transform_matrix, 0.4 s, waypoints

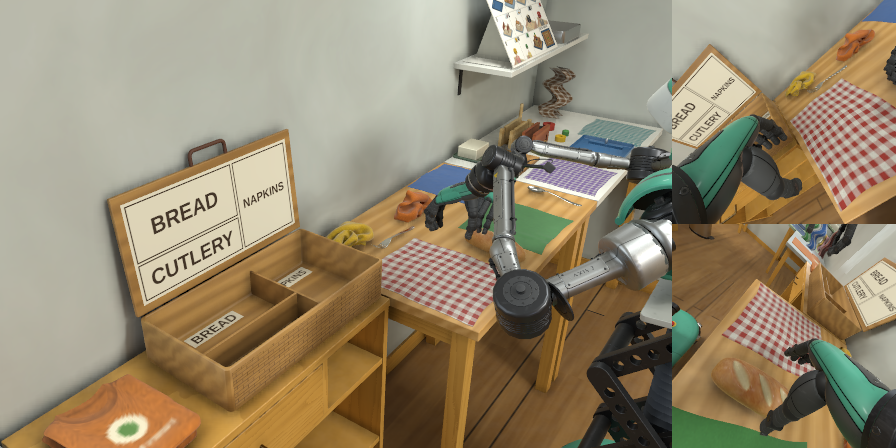R 520 -176 888, 2 1 -100, 16 99 1, 96, tips 15 -12 123, 21 106 124, 4 106 125, -13 107 122, -28 104 102. L 481 162 1026, 0 0 -100, -100 7 0, 63, tips 15 -9 124, 21 -86 126, 4 -88 125, -12 -87 122, -27 -88 110. Base. Camera -87 1342 1712, 54 -70 -46, -80 -61 0
right matrix: -0.987 0.158 0.017 0.520 0.158 0.987 0.009 -0.176 -0.016 0.012 -1.000 0.888; gripper: 0.096; thumb: 0.015 -0.012 0.123; index: 0.021 0.106 0.124; middle: 0.004 0.106 0.125; ring: -0.013 0.107 0.122; little: -0.028 0.104 0.102
left matrix: -0.073 -0.997 0.001 0.481 -0.997 0.073 0.004 0.162 -0.004 -0.001 -1.000 1.026; gripper: 0.063; thumb: 0.015 -0.009 0.124; index: 0.021 -0.086 0.126; middle: 0.004 -0.088 0.125; ring: -0.012 -0.087 0.122; little: -0.027 -0.088 0.110
base: 0.000 0.000 0.000

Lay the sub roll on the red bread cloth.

right matrix: -0.987 0.157 0.018 0.519 0.158 0.987 0.009 -0.176 -0.017 0.012 -1.000 0.858
left matrix: -0.128 -0.992 0.002 0.461 -0.992 0.128 0.004 0.216 -0.004 -0.001 -1.000 0.986; gripper: 0.059; index: 0.021 -0.085 0.126; middle: 0.004 -0.085 0.125; ring: -0.012 -0.085 0.122; little: -0.027 -0.088 0.109
